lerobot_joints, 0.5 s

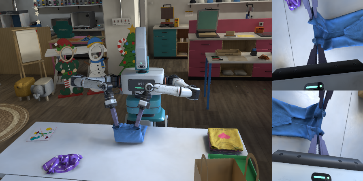R joints 109 50 -97 117 92 -68 -24, 482 -124 929, 35 28 -89, 93 0 36, 8. L joints 93 29 -79 109 80 -81 -13, 483 12 930, 34 -29 -90, -93 0 -36, 6. Torso joints 256. Base. Camera 1928 264 1725, -92 -16 -35, -15 99 -4
{"right_j1.pos": 109.3, "right_j2.pos": 49.6, "right_j3.pos": -97.2, "right_j4.pos": 116.5, "right_j5.pos": 91.9, "right_j6.pos": -67.6, "right_j7.pos": -24.5, "right_grip.pos": 6, "left_j1.pos": 93.3, "left_j2.pos": 28.6, "left_j3.pos": -78.6, "left_j4.pos": 108.7, "left_j5.pos": 79.8, "left_j6.pos": -81.3, "left_j7.pos": -12.6, "left_grip.pos": 5, "t1.pos": 255.6, "forward.pos": 0.0, "left.pos": 0.0, "turn_left.pos": 0.0}

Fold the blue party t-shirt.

{"right_j1.pos": 113.1, "right_j2.pos": 55.3, "right_j3.pos": -95.6, "right_j4.pos": 132.1, "right_j5.pos": 87.1, "right_j6.pos": -69.0, "right_j7.pos": -13.5, "right_grip.pos": 5, "left_j1.pos": 95.5, "left_j2.pos": 30.4, "left_j3.pos": -77.3, "left_j4.pos": 123.4, "left_j5.pos": 76.5, "left_j6.pos": -84.4, "left_j7.pos": -0.7, "left_grip.pos": 5, "t1.pos": 256.0, "forward.pos": 0.0, "left.pos": 0.0, "turn_left.pos": 0.0}
